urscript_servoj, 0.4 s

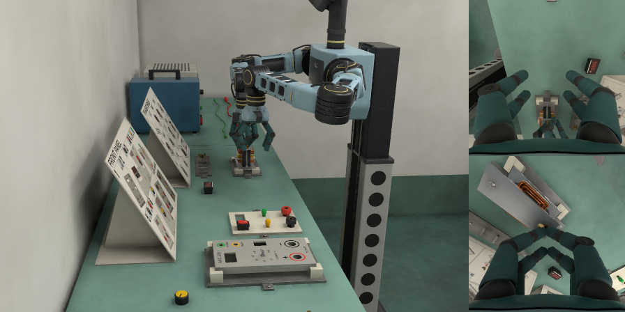R joints 83 7 -90 97 83 -90 -43, 377 62 113, 0 0 -100, -67 74 0, 0, tips 18 -8 129, 19 6 129, -19 8 129, -19 -7 129. L joints 76 70 -72 132 -91 97 60, 363 236 161, 0 0 -100, 100 -1 0, 55, tips 19 36 131, 19 -35 131, -19 -35 131, -19 36 131. Torso joints 730. Base. Camera 581 1778 635, -9 -95 -31, -100 10 1
servoj([1.4528, 0.1296, -1.5643, 1.6882, 1.4541, -1.5702, -0.7448]) # right
rq_move(255) # right
set_thumb([0.018, -0.008, 0.129]) # right
set_index([0.019, 0.006, 0.129]) # right
set_middle([-0.019, 0.008, 0.129]) # right
set_ring([-0.019, -0.007, 0.129]) # right
servoj([1.3262, 1.2214, -1.2587, 2.2969, -1.5841, 1.6859, 1.0546]) # left
rq_move(129) # left
set_thumb([0.019, 0.036, 0.131]) # left
set_index([0.019, -0.035, 0.131]) # left
set_middle([-0.019, -0.035, 0.131]) # left
set_ring([-0.019, 0.036, 0.131]) # left
set_torso([0.730])
set_base([0.000, 0.000, 0.0000])

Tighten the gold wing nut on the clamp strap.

servoj([1.4396, 0.1415, -1.5553, 1.6915, 1.4388, -1.5827, -0.4782]) # right
rq_move(244) # right
set_thumb([0.019, -0.012, 0.131]) # right
set_index([0.019, 0.010, 0.130]) # right
set_middle([-0.019, 0.012, 0.130]) # right
set_ring([-0.019, -0.011, 0.130]) # right
servoj([1.3268, 1.2198, -1.2585, 2.2949, -1.5837, 1.6868, 1.0543]) # left
rq_move(127) # left
set_index([0.019, -0.036, 0.131]) # left
set_middle([-0.019, -0.036, 0.131]) # left
set_base([0.000, 0.000, 0.0001])
